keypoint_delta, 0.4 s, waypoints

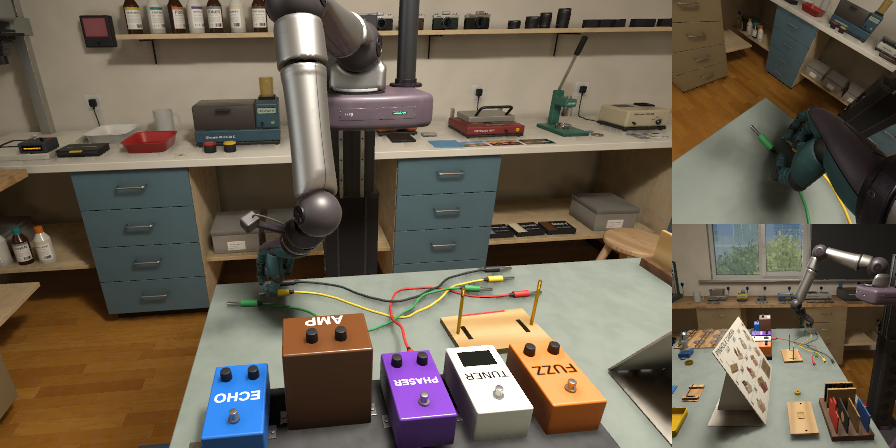R -148 464 719, -28 95 -13, -40 1 92, 12, tips 17 28 106, 17 66 108, 6 44 74, -10 40 66, -21 39 59. Base. Camera 499, -1 41 91, 100 1 0

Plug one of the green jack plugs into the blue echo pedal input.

R481525478480502537504496551t500500500i500500500m500500500r500500500l500500500 B500500500
